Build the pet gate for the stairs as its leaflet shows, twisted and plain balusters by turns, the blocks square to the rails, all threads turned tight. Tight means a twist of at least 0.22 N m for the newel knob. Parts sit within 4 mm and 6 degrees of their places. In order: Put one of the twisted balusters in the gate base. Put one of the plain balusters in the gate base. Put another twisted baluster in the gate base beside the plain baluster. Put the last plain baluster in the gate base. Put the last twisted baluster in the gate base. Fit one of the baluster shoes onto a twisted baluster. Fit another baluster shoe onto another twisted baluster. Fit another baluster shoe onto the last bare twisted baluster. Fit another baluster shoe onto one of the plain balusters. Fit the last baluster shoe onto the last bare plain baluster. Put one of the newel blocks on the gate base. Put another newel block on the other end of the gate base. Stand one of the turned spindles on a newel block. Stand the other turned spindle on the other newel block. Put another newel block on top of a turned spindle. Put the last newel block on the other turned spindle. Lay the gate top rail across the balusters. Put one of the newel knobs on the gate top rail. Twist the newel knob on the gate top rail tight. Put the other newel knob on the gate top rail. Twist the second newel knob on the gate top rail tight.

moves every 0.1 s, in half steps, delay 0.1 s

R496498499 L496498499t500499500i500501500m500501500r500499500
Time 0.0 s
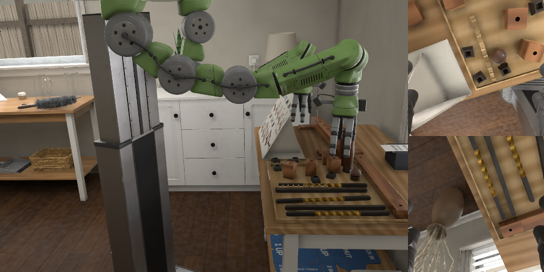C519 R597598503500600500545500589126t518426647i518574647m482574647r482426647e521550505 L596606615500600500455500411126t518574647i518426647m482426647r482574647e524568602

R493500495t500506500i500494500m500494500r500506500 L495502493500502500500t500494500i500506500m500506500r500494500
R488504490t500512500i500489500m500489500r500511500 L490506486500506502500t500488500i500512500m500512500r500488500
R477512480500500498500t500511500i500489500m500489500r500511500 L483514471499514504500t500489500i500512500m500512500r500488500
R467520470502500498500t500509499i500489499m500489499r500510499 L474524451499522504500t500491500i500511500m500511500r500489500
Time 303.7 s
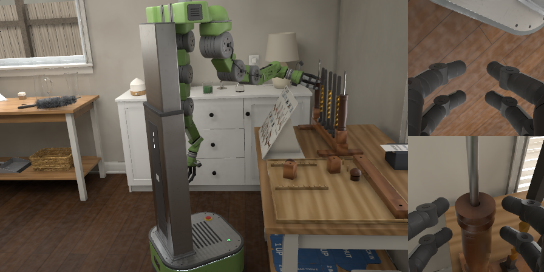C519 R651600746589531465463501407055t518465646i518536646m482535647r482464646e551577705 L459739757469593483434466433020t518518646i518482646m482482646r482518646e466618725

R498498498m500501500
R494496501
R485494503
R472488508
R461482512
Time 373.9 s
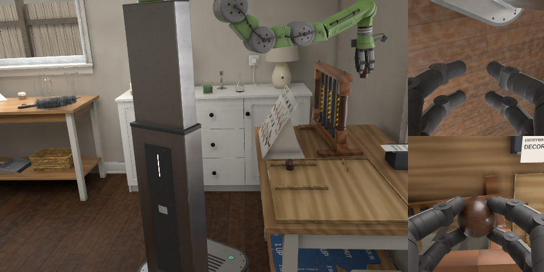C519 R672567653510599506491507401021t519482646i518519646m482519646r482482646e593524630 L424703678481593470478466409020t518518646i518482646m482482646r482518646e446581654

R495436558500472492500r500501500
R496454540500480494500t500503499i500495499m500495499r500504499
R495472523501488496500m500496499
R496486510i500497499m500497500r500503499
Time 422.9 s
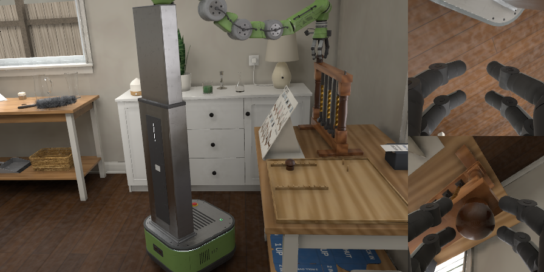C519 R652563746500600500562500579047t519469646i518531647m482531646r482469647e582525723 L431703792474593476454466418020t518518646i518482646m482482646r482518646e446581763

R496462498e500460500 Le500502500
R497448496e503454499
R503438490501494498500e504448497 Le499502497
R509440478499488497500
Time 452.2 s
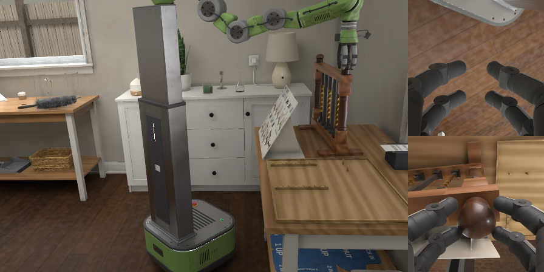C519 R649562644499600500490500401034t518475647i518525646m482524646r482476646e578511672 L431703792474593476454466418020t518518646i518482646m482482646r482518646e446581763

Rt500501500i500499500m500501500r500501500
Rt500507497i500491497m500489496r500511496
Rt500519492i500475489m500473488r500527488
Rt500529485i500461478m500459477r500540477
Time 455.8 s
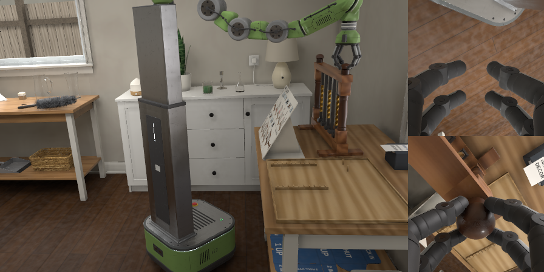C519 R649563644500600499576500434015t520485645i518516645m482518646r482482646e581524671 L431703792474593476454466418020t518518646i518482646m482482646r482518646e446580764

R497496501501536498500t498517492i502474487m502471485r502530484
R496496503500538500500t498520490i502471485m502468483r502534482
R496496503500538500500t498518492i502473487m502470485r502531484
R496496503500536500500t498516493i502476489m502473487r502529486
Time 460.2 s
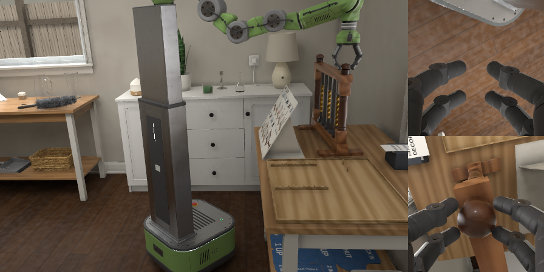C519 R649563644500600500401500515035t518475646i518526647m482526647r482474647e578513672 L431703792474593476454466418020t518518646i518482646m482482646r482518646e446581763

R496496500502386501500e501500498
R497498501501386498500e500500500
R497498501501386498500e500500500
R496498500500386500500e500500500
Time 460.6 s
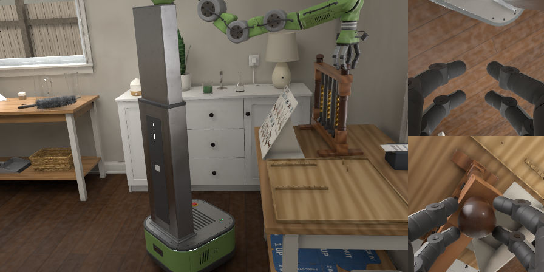C519 R649563644500600500423500437035t518475646i518526647m482526647r482474647e578513672 L431703792474593476454466418020t518518646i518482646m482482646r482518646e446581763

R496496500500388500500e501500498
R496498500500416500500
R497498501500460500500
hold
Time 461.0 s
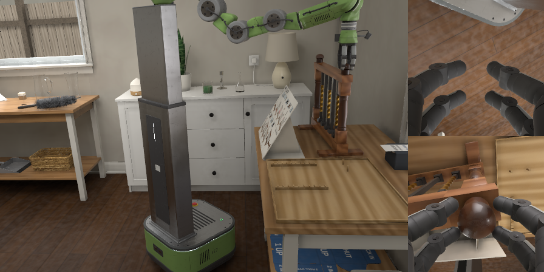C519 R649563644500600500487500401035t518475646i518526647m482526647r482474647e578513672 L431703792474593476454466418020t518518646i518482646m482482646r482518646e446581763

hold
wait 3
R495496502
hold
hold
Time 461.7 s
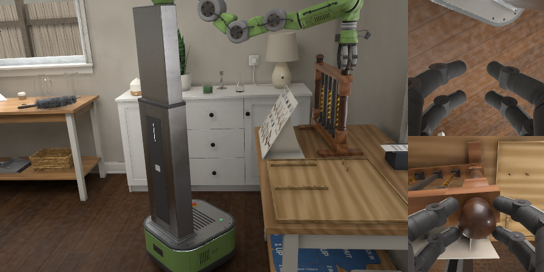C519 R649563644500600500491500400035t518475646i518526647m482526647r482474647e578512672 L431703792474593476454466418020t518518646i518482646m482482646r482518646e446581763

Rm500499500r500501500
Rt500505500i500494500m500495500r500506500
Rt500509500i500490500
Rt500504500i500495500m500495500r500506500
Rt500504500i500499500m500495500r500506500
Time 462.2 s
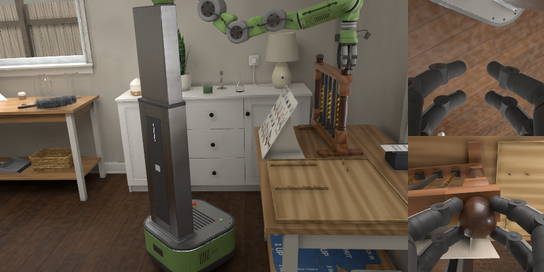C519 R649563644499600500491500400024t518481646i518521647m482522647r482479647e578512672 L431703792474593476454466418020t518518646i518482646m482482646r482518646e446581763

Rt500506498i500489497m500490497r500510497
Rt500517493i500474489m500475490r500524489
Rt500522490i500467483m500468484r500530484
Rt500520491i500469485m500471486r500528486
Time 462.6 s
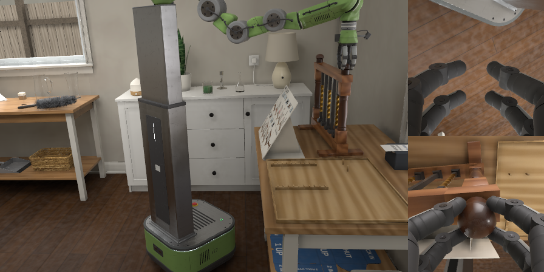C519 R649563644499600500491500400019t519484646i518518646m482519646r482483646e578512672 L431703792474593476454466418020t518518646i518482646m482482646r482518646e446581763

R496496503501528498500
R496496503500574500500t499518492i500471486m500473487
R496496503500604500500t499518491i500470485m500471486r500528486
R496496503500612500500t499521489i500467482m500469483r500531483
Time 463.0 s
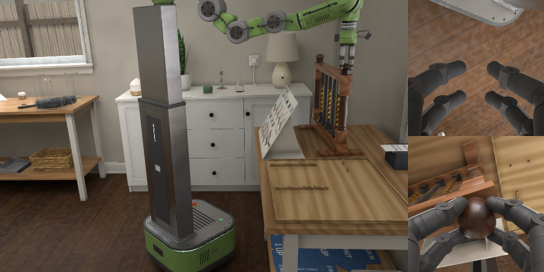C519 R649563644499600500458500409017t519485645i518518646m482518646r482483646e578514672 L431702792474593476454466418020t518518646i518482646m482482646r482518646e446581763

R496496503500614500500t499523488i500464480m500466481r500534481
R496496503500616500500t499524487i500462478m500464479r500535479
R496496503498616499500i500462477r500536479
R495496504498614499500i500461477m500463479
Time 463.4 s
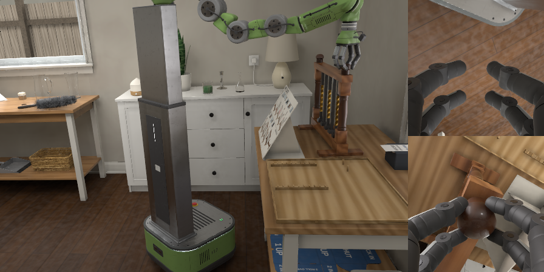C519 R649563644499600500405500470016t519485645i518517646m482518645r482484645e579518672 L431702792474593476454466418020t518518646i518482646m482482646r482518646e446581763

R495496504500614500500
R495496504500614500500t499525487r500537478
R495496504500614500500
R495496504500614500500
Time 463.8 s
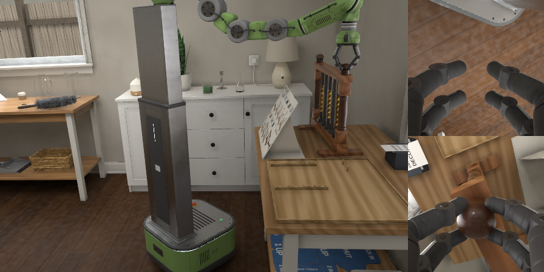C519 R649563644500600500413500550016t519485645i518517646m482517645r482483645e580522672 L431702792474593476454466418020t518518646i518482646m482482646r482518646e446581763

R495496504500616500500e504504497
R497496505500616500500t498524487r501536479e501496498
R497496505498614499500
R497496505498614499500i501462478m501465480r501536479e503500499
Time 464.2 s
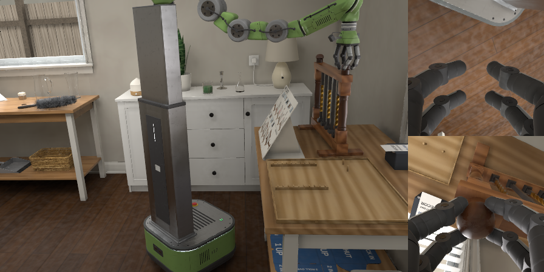C519 R649563644500600500479500598016t519485645i518517646m482517645r482483645e580524671 L431702792474593476454466418020t518518646i518482646m482482646r482518646e446581764

R498496504500614500500e501494498
R498496504500614500500
R498496504500614500500i501462477m501464479r501537478e503498499
R498496504500614500500e500494500 Le500504491
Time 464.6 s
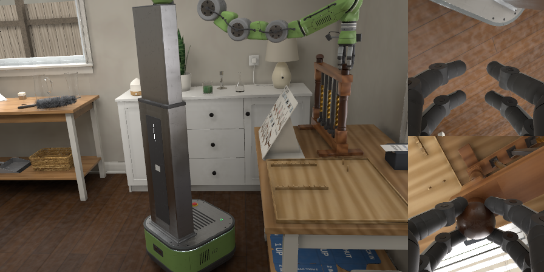C519 R648563644500600500559500581016t519485645i518517646m482517645r482483645e581524671 L430703792474593476454466418020t518518646i518482646m482482646r482518646e446580764

R498496504500614500500
R498496504500614500500e503502499
R498496504498614499500e500498500
R498496504498616499500
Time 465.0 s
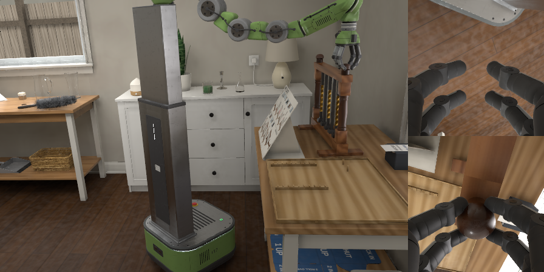C519 R648563644500600500599500511016t519485645i518517646m482517645r482483645e581524671 L431702792474593476454466418020t518518646i518482646m482482646r482518646e446581763

R498496504500616500500e500496500
R498496504500614500500 Le500502496
R498496504500614500500e501500498
R496496503500614500500t499525487i501462477m501464479r501537479
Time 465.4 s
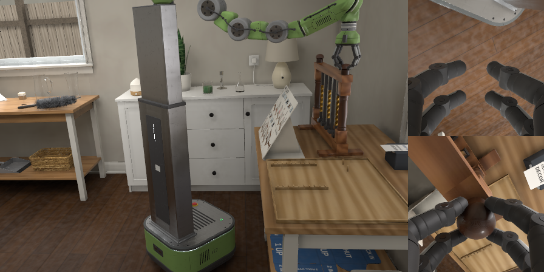C519 R649563644499600500575500434016t519485645i518517646m482517645r482483645e581524671 L431703792474593476454466418020t518518646i518482646m482482646r482518646e446580764

R496496503500586500500i501462477m501463479r501537479
R496496503498540499500i501462477m501464479r501537479
Ri501462477m501464479r501537479
R496496503500500500500i501462477m501464479r501536479
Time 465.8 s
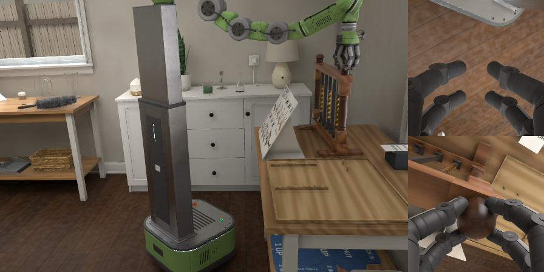C519 R649563644500600500535500406016t519485645i518517646m482517645r482483645e581526671 L431703792474593476454466418020t518518646i518482646m482482646r482518646e446580764

Rt499523488i501464479m501466481r501535480
Rt499512495i501481492m501482493r501518493
Rt500499500i500500501m500500501r500501500
Ri500501500m500501500r500499500
Rt500499500i500501500m500501500r500499500
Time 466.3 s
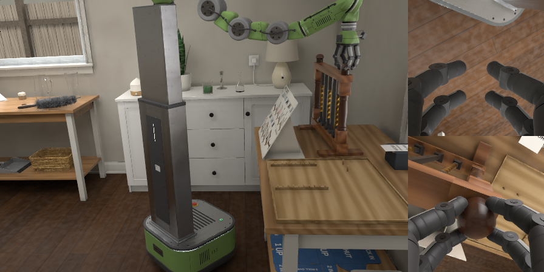C519 R649563644500600500535500406018t519484645i518518646m482519646r482483646e581526671 L431703792474593476454466418020t518518646i518482646m482482646r482518646e446580764

Rt500498499i500501499m500501499r500499499
Rt500497500i500502500m500502500r500497500
Rt499493501i500505500m500505500r500494500
Ri500506500m500506500r500493500
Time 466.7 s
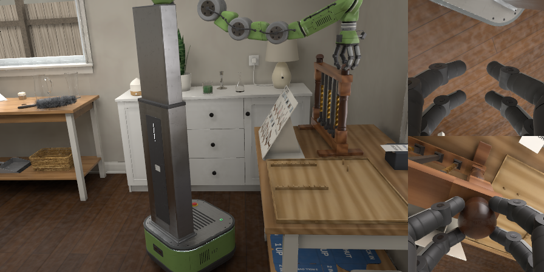C519 R649563644500600500535500406025t520481645i518521646m482522646r482480646e581526671 L431703792474593476454466418020t518518646i518482646m482482646r482518646e446580764

Rt499495501i500504500m500506500r500496500
Rm500501500
R496496500500472500500
R496496500500428500500
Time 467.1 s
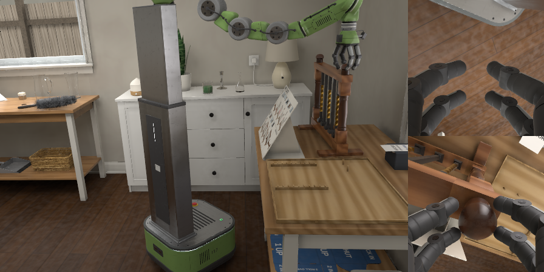C519 R649563644500600500537500407035t518475646i518526646m482527646r482475646e581526671 L431703792474593476454466418020t518518646i518482646m482482646r482518646e446580764

R497498501500398500500
R497498501500388500500
R496498500502386501500
R496498500502386501500e493478501
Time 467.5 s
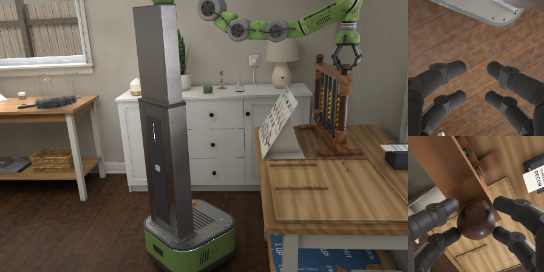C519 R649563644499600500590500456035t518475646i518526646m482526646r482475646e581524672 L431703792474593476454466418020t518518646i518482646m482482646r482518646e446580764

R496496500501388498500 Le500502496
R496498500501388498500
R496498500500388500500
R497496501500388500500
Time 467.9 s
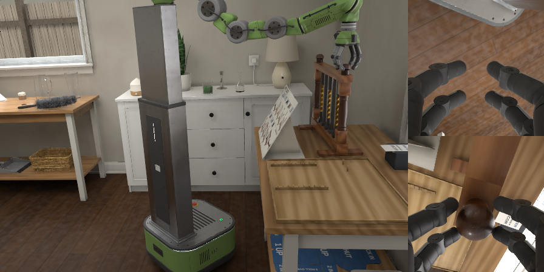C519 R649563644500600500593500536035t518475646i518526646m482526646r482475646e579520672 L431703792474593476454466418020t518518646i518482646m482482646r482518646e446581763

R496498503500386500500e496472503
R497498501500386500500 Le500500500
R496496500500388500500
R496498500500388500500e500490500
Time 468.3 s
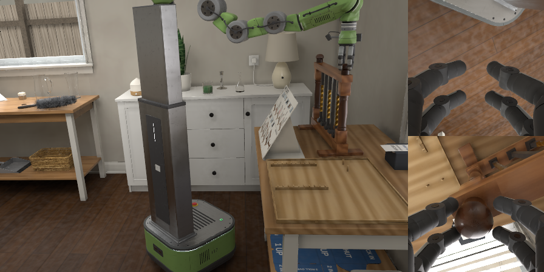C519 R649563644500600500535500594035t518475646i518526646m482526646r482475646e578515672 L431703792474593476454466418020t518518646i518482646m482482646r482518646e446580764

R496496500500388500500
R496500500500388500500e500498500
R497498501500388500500e503502499
R497498501500388500500e503502499
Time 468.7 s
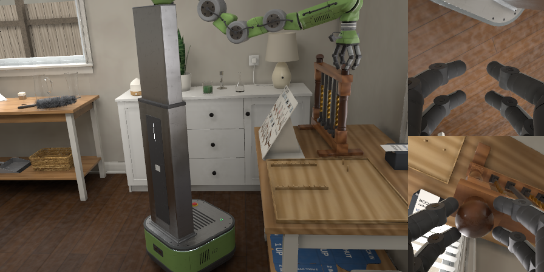C519 R649563644500600500455500590035t518475646i518526646m482526646r482475646e578513672 L431703792474593476454466418020t518518646i518482646m482482646r482518646e446581763

R497496501500386500500e501498498
R496498500500386500500e501500498
R496496500501388498500e501502498
R496496500501388498500e501500498
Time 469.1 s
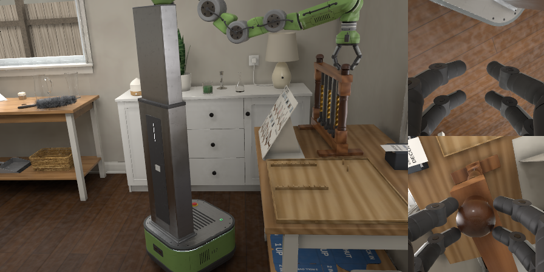C519 R649563644499600500404500527035t518475646i518526646m482526646r482475646e578513672 L431703792474593476454466418020t518518646i518482646m482482646r482518646e446581763

R496498500500386500500e501500498
R497498501500386500500e503500499
R497498501500388500500e503500499
R497496501500388500500e501500498
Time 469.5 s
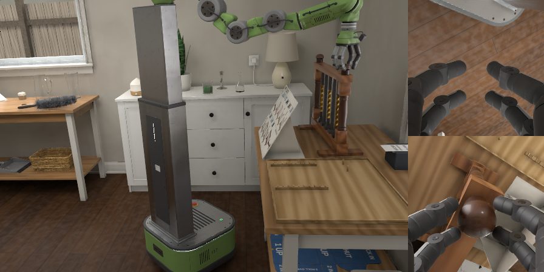C519 R649563644500600500415500447035t518475646i518526646m482526646r482475646e578513672 L431703792474593476454466418020t518518646i518482646m482482646r482518646e446581763

R496498500500386500500
R496498500500386500500e501498498
R496498500502416501500
R496498503502462501500
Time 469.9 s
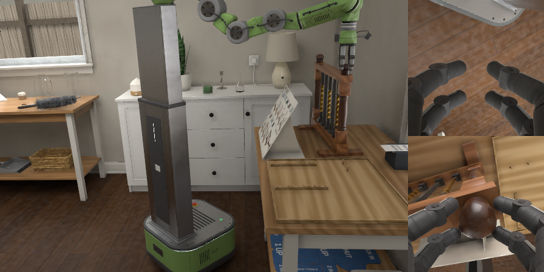C519 R649563644499600500479500402035t518475646i518526646m482526646r482475646e578513673 L431703792474593476454466418020t518518646i518482646m482482646r482518646e446581763

R497496501501490498500
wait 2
Rr500499500
Rt500506500i500494500m500495500r500505500
Rt500509500i500490500m500490500r500510500
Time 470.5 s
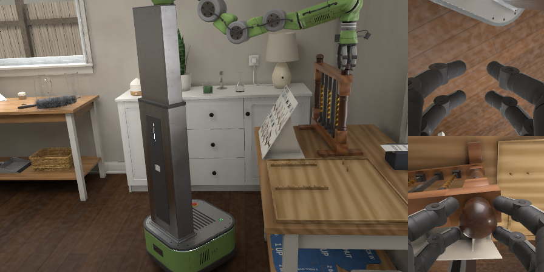C519 R649563644500600500489500401035t518475646i518526646m482526646r482475646e578512672 L431703792474593476454466418020t518518646i518482646m482482646r482518646e446581763

Rt500508498i500488497m500489497r500511497
Rt500516493i500474489m500474489r500525490
Rt500525486i500463478m500462478r500536479
Rt500526486i500462477m500461477r500537478
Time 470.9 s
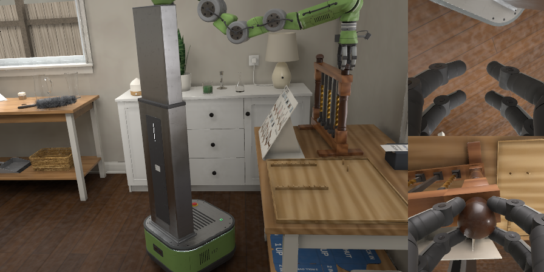C519 R649563644500600500489500401020t519483645i518518646m482519645r482482645e578512672 L431703792474593476454466418020t518518646i518482646m482482646r482518646e446581763

R496494503500528500500t500524487i500464479m500463479r500536479
R496494503500570500500
R496494503498596499500t498522489i500464479m500463479
R496494503498606499500t498521489
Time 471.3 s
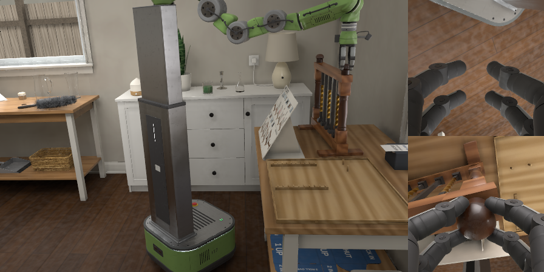C519 R649564644499600500466500406015t520486644i518517645m482518645r482483644e578514672 L431702792474593476454466418020t518518646i518482646m482482646r482518646e446581763

R496494503498606499500
R495494504500606500500
R495494504500608500500
R495494504498608499500
